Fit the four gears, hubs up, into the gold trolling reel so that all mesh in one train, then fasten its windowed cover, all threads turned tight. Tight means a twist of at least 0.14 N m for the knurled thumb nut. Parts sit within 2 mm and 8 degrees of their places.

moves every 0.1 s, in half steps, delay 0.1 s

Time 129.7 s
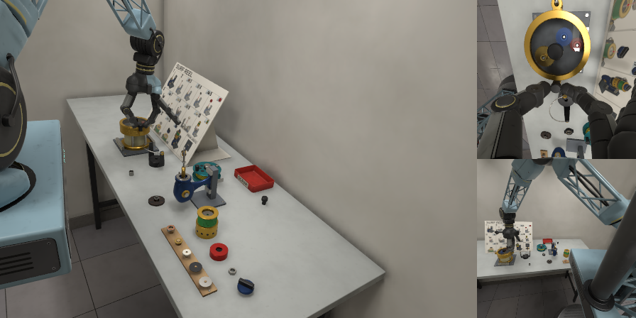C527 R427615529491599495587510548016t500478676i530625657m500517679r470625657e411469449

R500500498500536500500t500517494i500494505m500479490r500496503
R500500498500538500500t500526489i500493506m500468481r500493506
R500500498500538500500t500527488i500492506m500464479r500492506
R500502498500538500500i500492506r500492506
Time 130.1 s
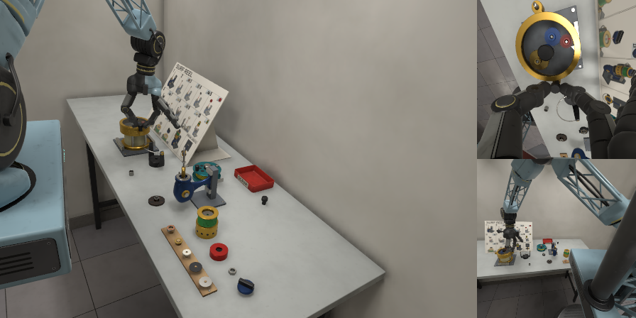C527 R427616529490599497596510525012t500479676i530620661m500515678r470621660e409469449

R500502498500540500500i500492506r500492506
R500502498500540500500i500492505r500492505
R500500498500538500500i500492505r500492505
R500500498500538500500i500492505r500492505
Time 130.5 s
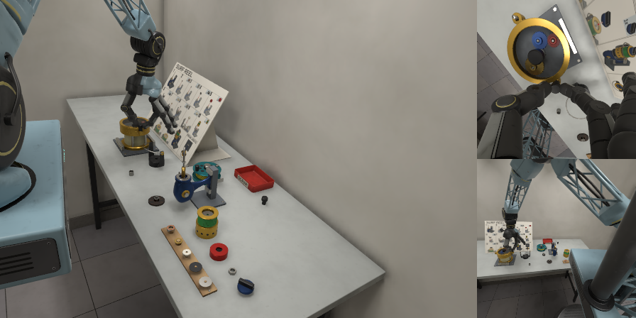C527 R427616529490599500599510497012t500480676i530611668m500514678r470611667e406468448

R500502498500538500500i500492505r500492505
R500502498500538498500i500492505r500492505
R500500498500540498500i500493504r500493504
R500500498500540500500e472504498
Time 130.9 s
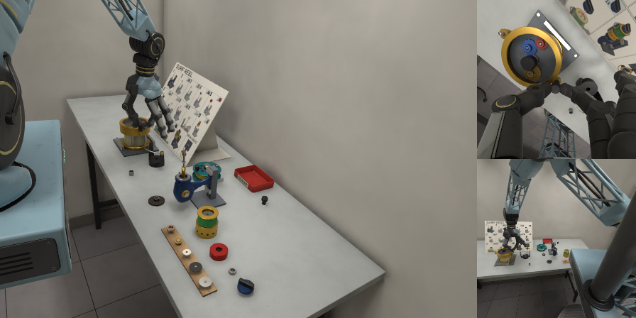C527 R427616529490599503595510470012t500480676i530601673m500515678r470602673e403468447

R500502498500538500500
R500502498500538500500
R500500500500540500500
R500500500500540500500
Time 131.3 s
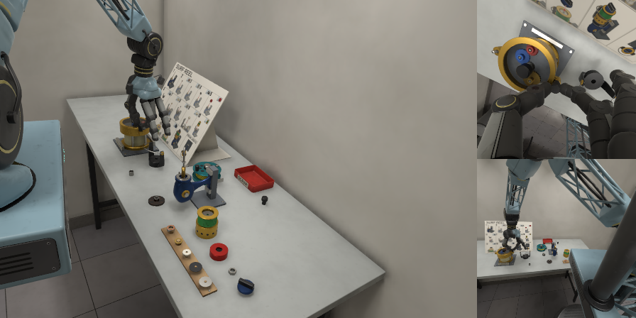C527 R427616528491599506583510444012t500480676i530597676m500515678r470598675e398468447

R500500500500536500500
R500500500500528500500
R500502500498520500500
R500502500498514498500
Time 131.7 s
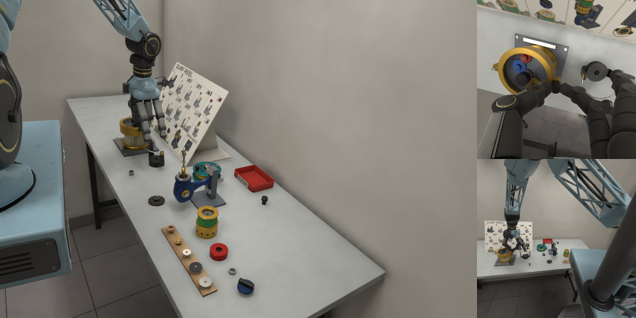C527 R427616528493599508566511426012t500480675i530597676m500515678r470598676e394469446

R500502500500512498500
R500500500500496500500
hold
hold
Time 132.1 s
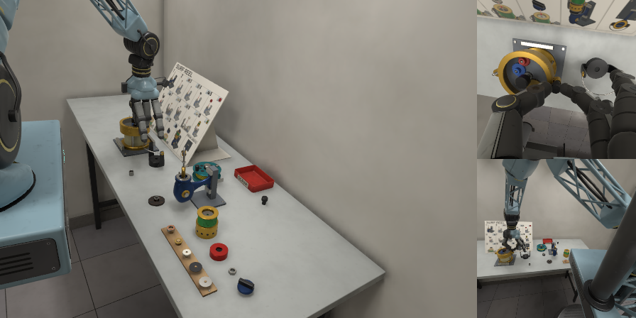C527 R427616528494599508562510422012t500480675i530597676m500515678r470598676e393469446

hold
hold
Rt500513495m500480491
R500498500t500499500m500499500
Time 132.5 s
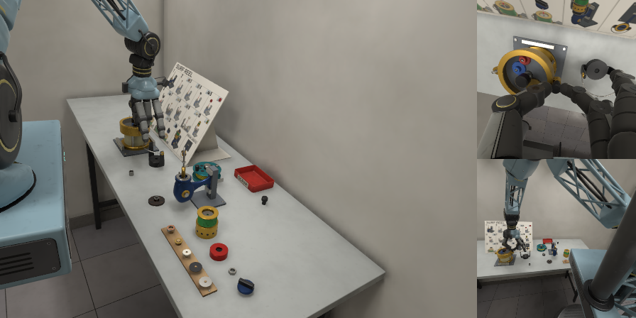C527 R427616528493600507564510424012t500480675i530597676m500515678r470598676e393469446

Rm500501500
R500496500t500499500
R500496498
R500494498t500499500m500500499
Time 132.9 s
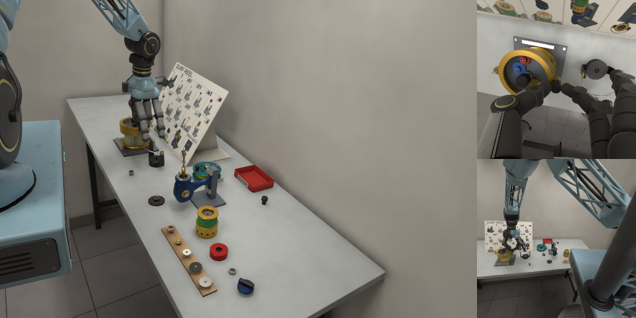C527 R427615528493600507564510423016t500478676i530597676m500518679r470598676e393469446

R500490500t500495500i500502499m500504499r500502499
R500484500t500492500i500514492m500509500r500514492
R500476500t500495500i500520487m500507500r500516490
R505470497t500498500i500520487r500516490
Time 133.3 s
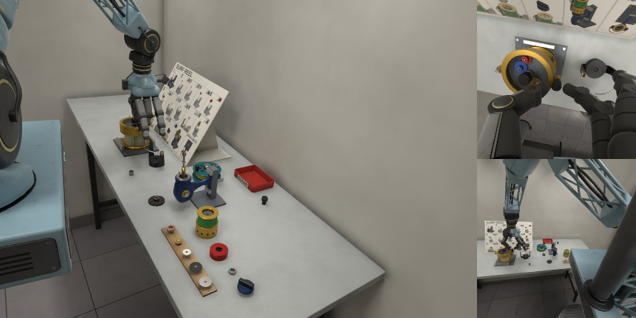C527 R427613528493600507563510423026t500473676i530605672m500523678r470605672e393468445

R521472486t500501500i500514490r500513490
R544480474i500509493r500511491
R571490461500496500500i500505496r500505495
R589496453498492500500r500508493
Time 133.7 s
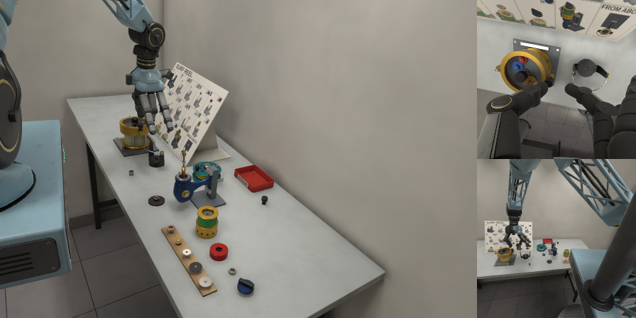C527 R433608525494600507564510424029t500473676i530622659m500525678r470618663e395464442

R601498445498490500500i500502498r500508493
R608500440498490500500r500505496e560484494
R610500439498490498500i500502498r500503497
R612500439498488498500i500503497
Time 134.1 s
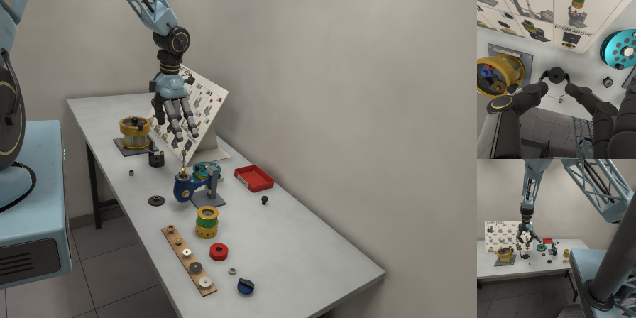C527 R454608513493600506569509428029t500473676i530622659m500525678r470624658e407459441

R613500437496488497500r500501499
R613500437496488497500
R610500439496486497500
R611500437498486498500
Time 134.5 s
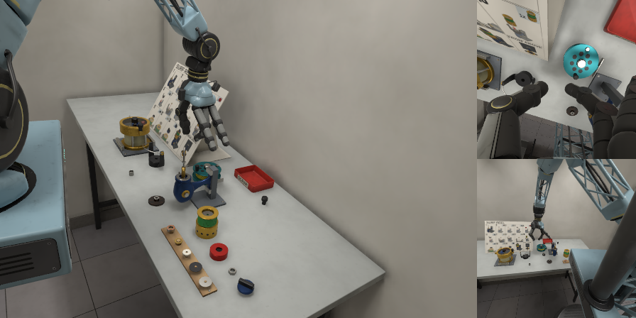C527 R478608500495600504576507435029t500473676i530622659m500525678r470625657e422457439

R613500437498488498500e563500492
R613500437499488496500
R612504439497486495500
R612508439496486497500
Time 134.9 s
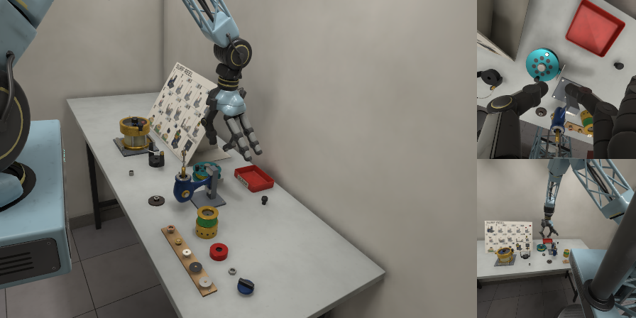C527 R501608487496600503582505443029t500473676i530622659m500525678r470625657e436457437

R610518439498488498500
R606530440499488496500
R594542448499488496500
R580548457498490498500
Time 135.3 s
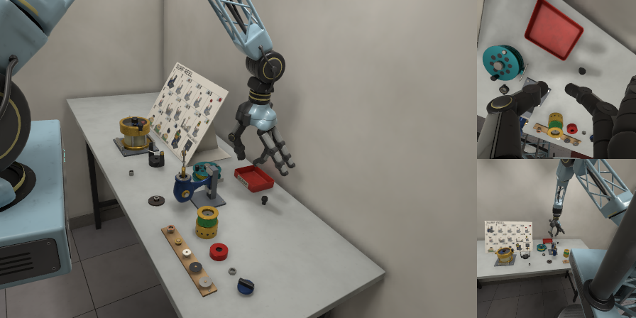C527 R524613474498600501587502451029t500473676i530622659m500525678r470625657e452460435

R562548466498492498500
R546544475501494496500
R528538481500496498500
R518528489
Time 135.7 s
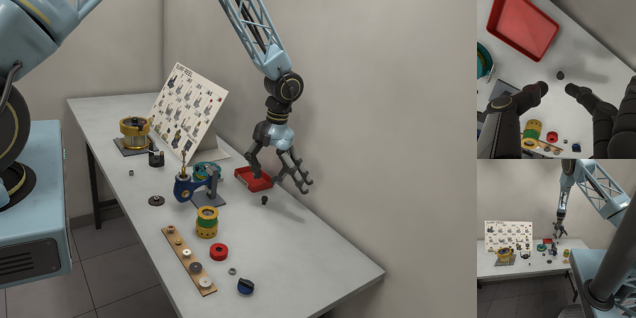C527 R536623467499600500590501456029t500473676i530622659m500525678r470625657e464467436

R509516496
hold
hold
hold
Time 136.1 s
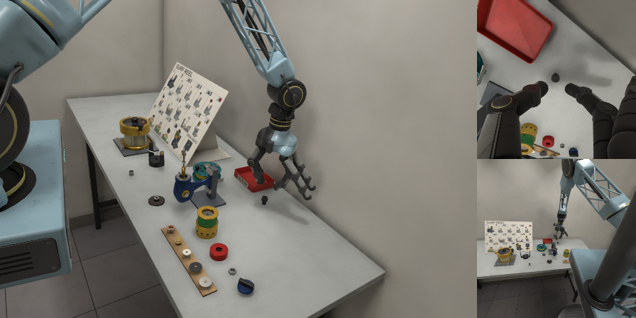C527 R538626466499600500590501456029t500473676i530622659m500525678r470625657e468470436

hold
R498514498
R497530495
R497544493e507526514
R497546493e509528514
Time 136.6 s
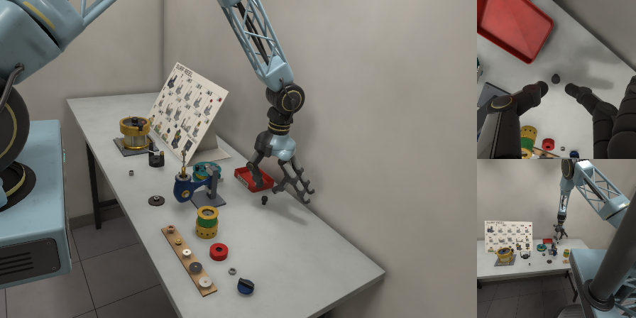C527 R537630466499600500590501456029t500473676i530622659m500525678r470625657e468471437

R496540497500500498500e512524511
R500532498e513518507
R500524498
R500514500
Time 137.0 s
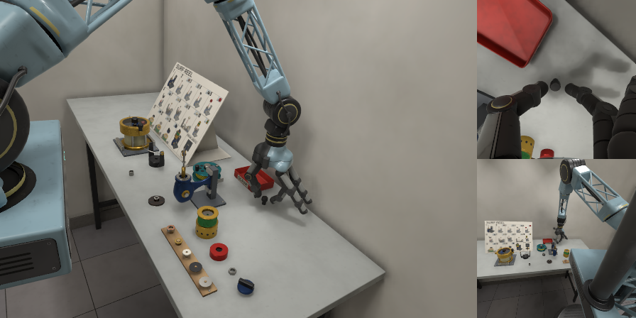C527 R537638465500600500590500456029t500473676i530622659m500525678r470625657e471477439

R498506502
hold
hold
hold
Rt500503500i500502498m500497500
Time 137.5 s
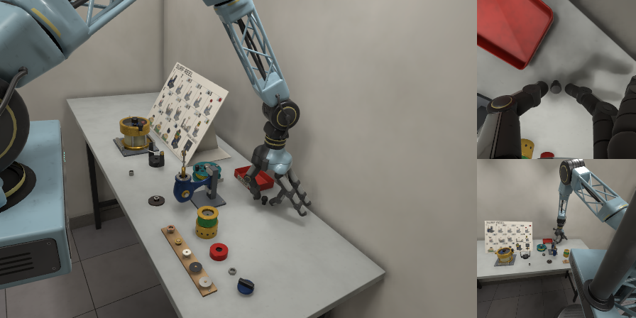C527 R537639465500600500590500456029t500473676i530622659m500525678r470625657e471478440

Rt500505500m500495500
hold
Rt500505500i500503497m500495500
Rt500505500m500495500
Rt500505500m500495500
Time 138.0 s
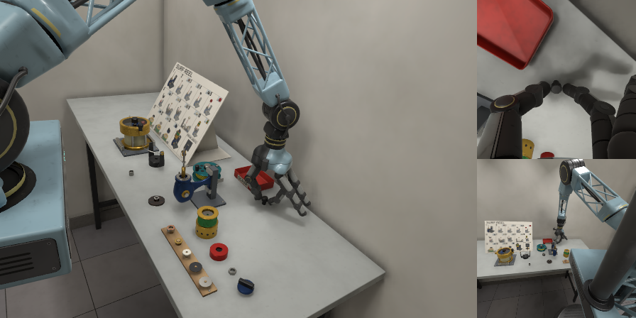C527 R537639465500600500590500456019t500478676i530621660m500520678r470625657e471478440

Rt500501499m500498499
Rt500504498i500502498m500492497r500496503
Rt500507497i500497502m500487495r500493506
Rt500509497i500494505m500486495r500493506
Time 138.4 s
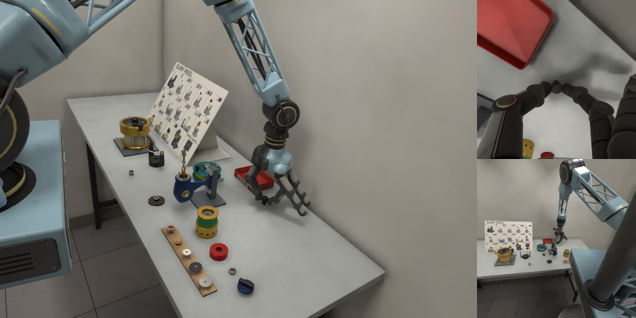C527 R537639465500600500590500456016t500480676i530620661m500519678r470624658e471478440

R500494500t500509497i500493505m500486495r500492506
R500486500i500495503r500492506
R495472503t500509497i500496503r500492506
R488456508i500493504r500492505
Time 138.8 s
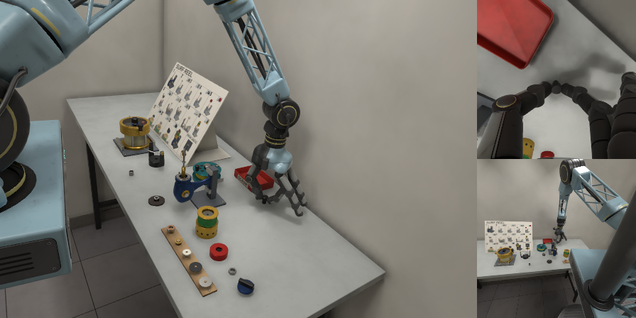C527 R537638465500600500590500456014t500480675i530611668m500517678r470614665e471477439

R481438514500498500500i500493504r500492505
R474424517500492500500i500496502r500492505
R463412521500480500500i500495503r500492505
R450408525500466502500i500495503r500493504
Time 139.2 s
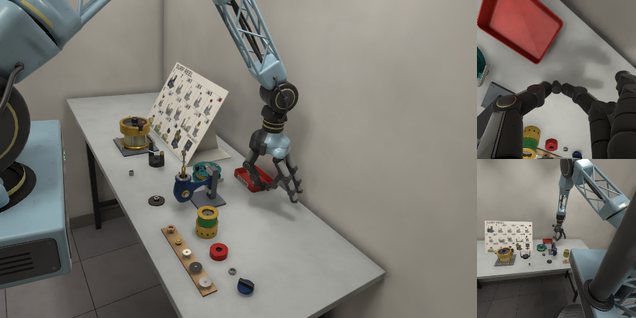C527 R533626468500600501591500458014t500481675i530604672m500517678r470605671e464469437

R433414527498454502500
R417432526498448502500
R403450527500442500500
R394466521500438500500e446456473
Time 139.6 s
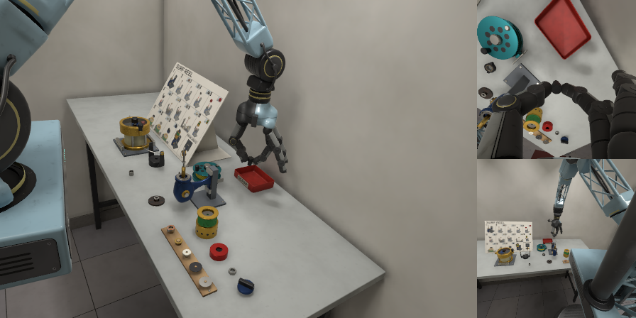C527 R520609474500600500599500488014t500481675i530600675m500517678r470599675e453455430

R388478518500434502500
R386488518498432502500
R388494518500430500500
R386498518500428502500
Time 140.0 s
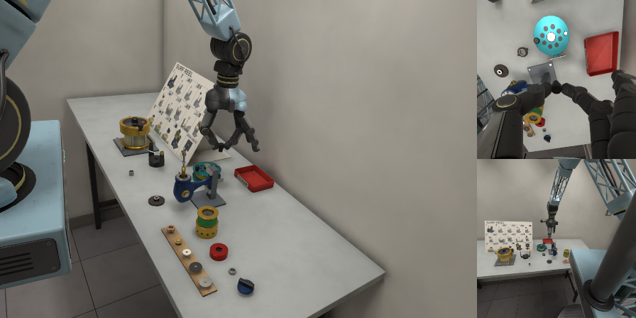C527 R497603478500600500594500535014t500481675i530599675m500517678r470599675e443447424

R385498521500426502500
R388500528500424502500
R392500537500422500500
R397500546500422500500
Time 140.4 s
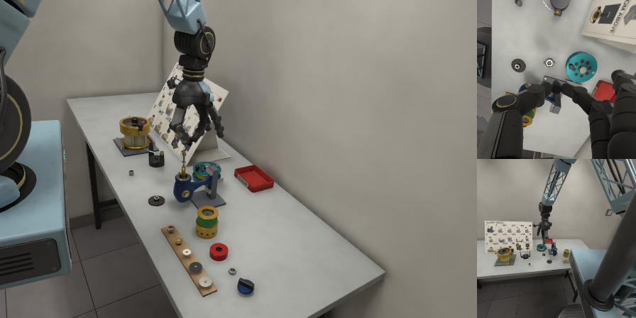C527 R473603483500600500562500578014t500481675i530599675m500517678r470598675e437443421

R401500557500424502500
R407500567500424502500e483516525
R415500577500424502500
R420500584500424500500
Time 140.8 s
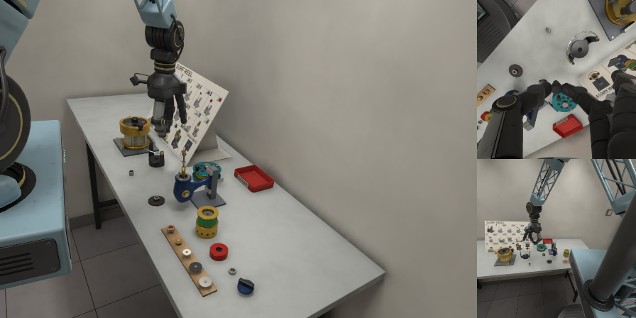C527 R452603495500600500510500600014t500481675i530599675m500517678r470598675e432444424

R429500590502426500500
R434500593502428502500
R438500595502430502500
R439500598502432500500
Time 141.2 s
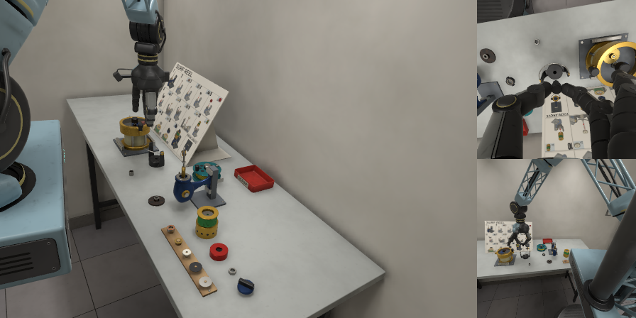C527 R437603513500600500456500590014t500481675i530599675m500517678r470598675e431451433

R439500598502436500500
R439502598502440500500
R440506594502444500500e487564553
R441510590502446500500e483566552
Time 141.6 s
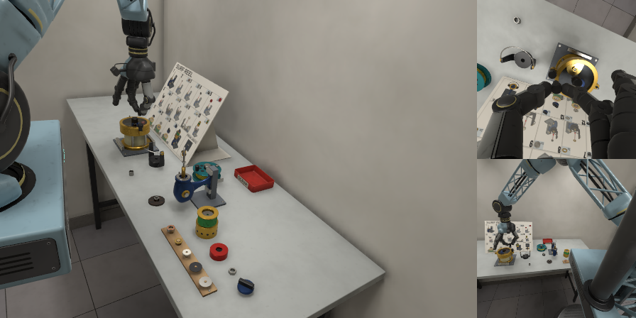C527 R424603534500600499420500560014t500481675i530599675m500517678r470598675e432463443

R445514581502454500500
R456518565502466500500
R464520546502480500500
R474520529502492500500
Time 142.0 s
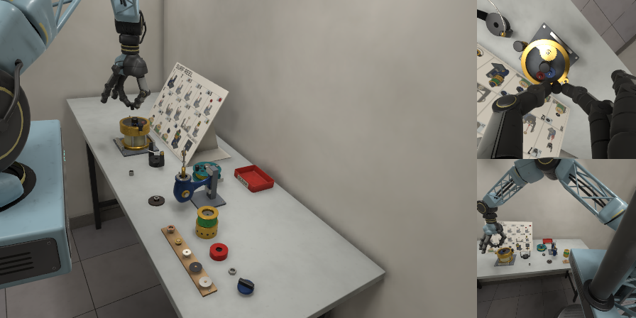C527 R413606551500600499405500530014t500481675i530599675m500517678r470598675e428477454

R487516516
R495508505
hold
hold
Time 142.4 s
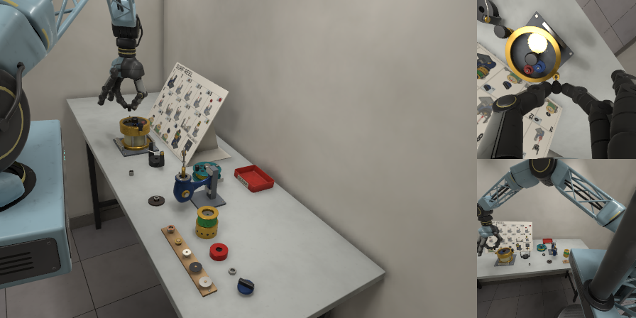C527 R409609556500600499403500526014t500481675i530599675m500517678r470598675e426483457

hold
R502502500
R500506498
R500510498
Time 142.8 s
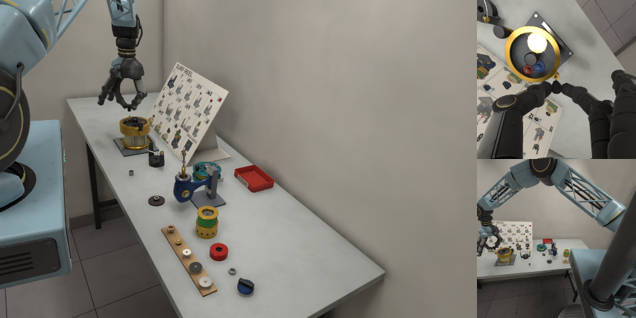C527 R409609556500600500404500526014t500481675i530599675m500517678r470598675e426483457

R500510498
R500510498
R500510498
R500512500
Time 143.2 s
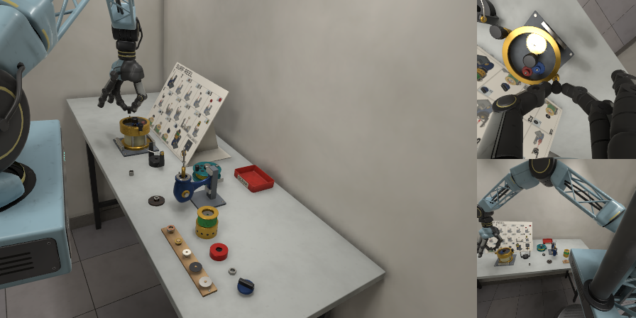C527 R409612555500600500404500526014t500481675i530599675m500517678r470598675e426484457

R500512500
R500512498
R500510498
R500510498
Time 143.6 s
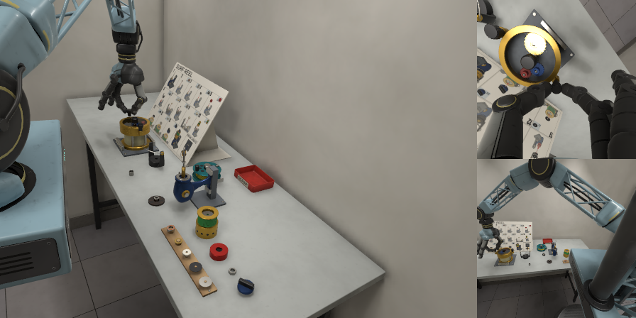C527 R409614555500600500404500526014t500481675i530599675m500517678r470598675e426485458

hold
hold
hold
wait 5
R498498500500522500500
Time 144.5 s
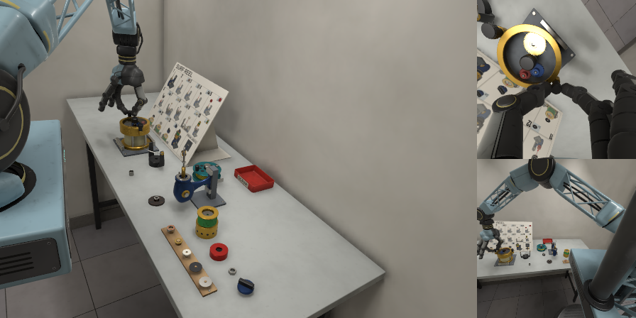C527 R409615555500600500404500526014t500480676i530599675m500517678r470598675e426486458

R498498500500548500500
R498498500500572500500
R500498500500590500500
R500498500500598500500
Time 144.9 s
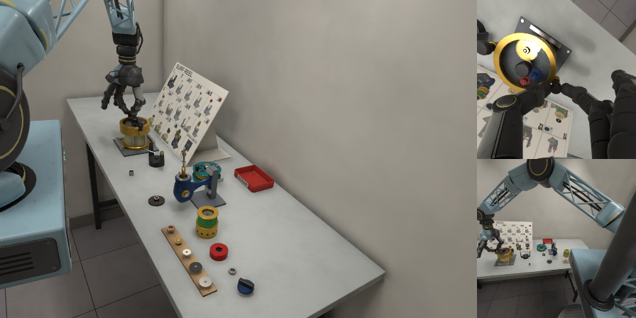C527 R409615556500600500416500554014t500480676i530599675m500517678r470598675e423485458

R500498500500600500500
R500498500500600500500
R500498500500600500500
R500498500500600500500
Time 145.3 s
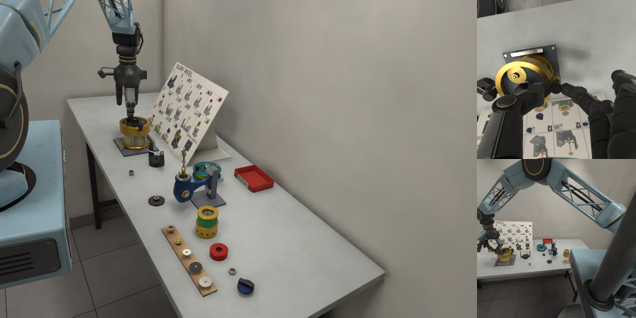C527 R410616556499600500472500596014t500480676i530599675m500517678r470598675e416484458

R498496502500600500500
R500496502500600500500
R500496502500600500500
R500496502500600500500
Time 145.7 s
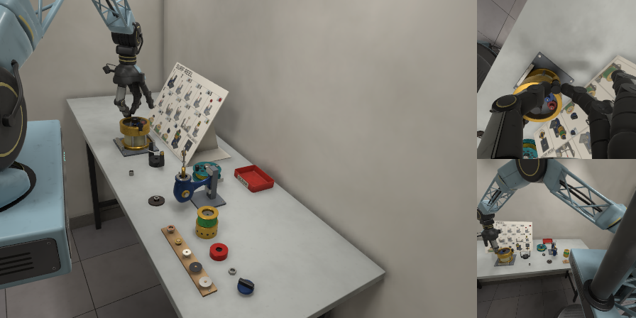C527 R410615555500600500543500590014t500480676i530599675m500516678r470598675e408484458

R500496502500598500500e453508499
R500496502500596500500
R500496502500594498500
R500496502500594500500
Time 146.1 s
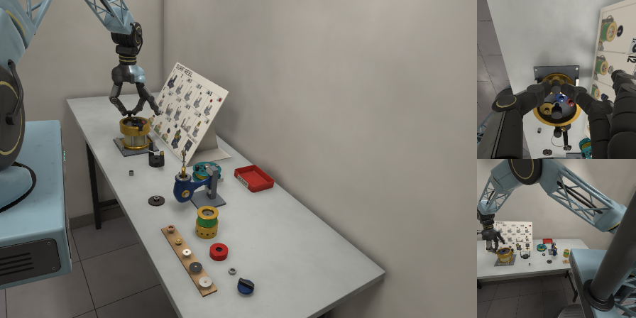C527 R409615555499600500592501539014t500480676i530599675m500517678r470598675e399485457

R500496502500596500500
R502496502500596500500
R502494502500586498500
R502494502502552498500
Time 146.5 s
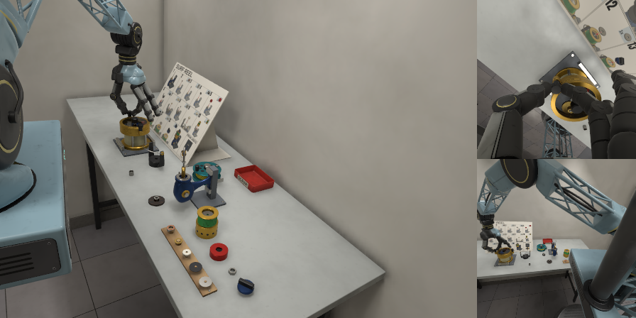C527 R409616555499600500596500471014t500480676i530599675m500517678r470598675e392487457

R502496502502520500500
hold
R502496502500498500500
R500500500500500500500
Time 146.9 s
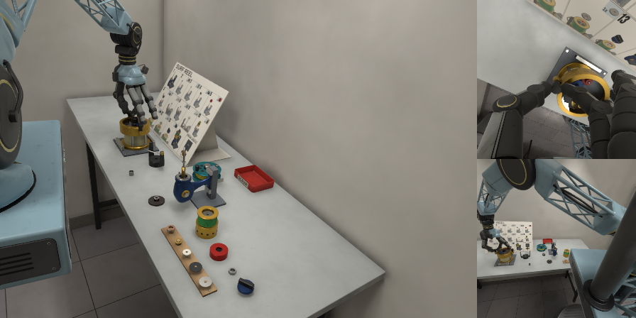C527 R409616555499600500586501449014t500480676i530599675m500517678r470598675e389488457

hold
hold
hold
R500500500500500500500
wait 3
R502496502500490500500m500488495r500499500
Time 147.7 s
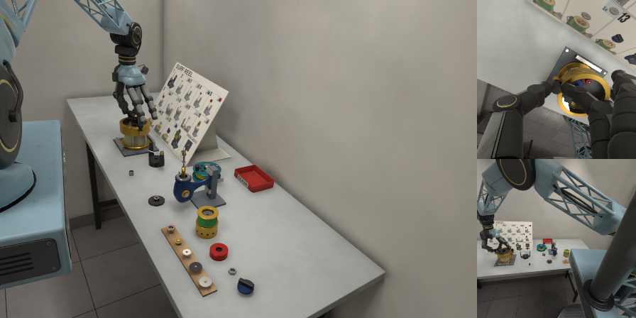C527 R409616555500600500586500449014t500480676i530599675m500517678r470598675e389488457

R504494503500480500500t500504498m500494498
R504496503500464500500t500499500m500499500r500501500
R502496502502450500500m500501500r500501500
R502496500502428500500t500499500
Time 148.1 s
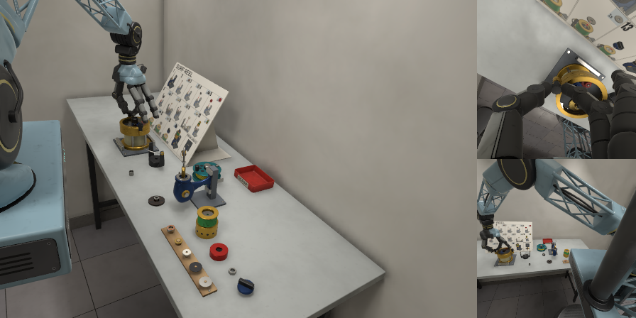C527 R409615555500600500592500461015t500480676i530599675m500518678r470598675e391488457

R500498500500412500500m500501500
R500498500500404500500t500498500m500501500
R500498500500404500500t500496500m500504500
R502498498500404500500
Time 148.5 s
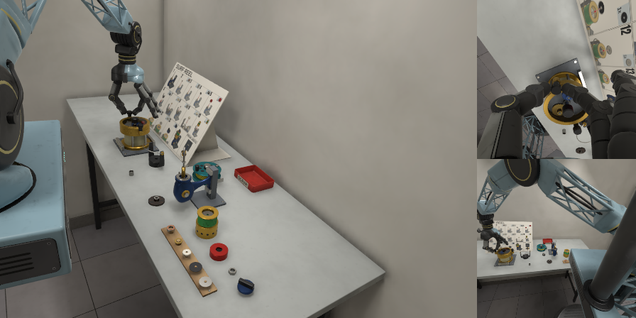C527 R409615556500600500598500520018t500478676i530599675m500519678r470599675e397486457

R500500498500404500500i500503498r500503498
R500500500500402502500t500499500i500514491r500513492
R500498500500402502500i500515490r500519487e534498503
R500498500500404500500i500516489r500519487
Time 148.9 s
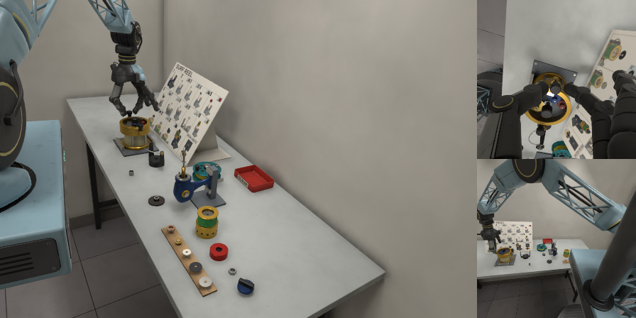C527 R409615556500600500561500579025t500474676i530603673m500523678r470602673e406484458

R498500500500404500500i500513490r500514490
R500500498500404500500i500510492r500508493
R502498498500404500500
R498498500500404500500i500504497r500503497
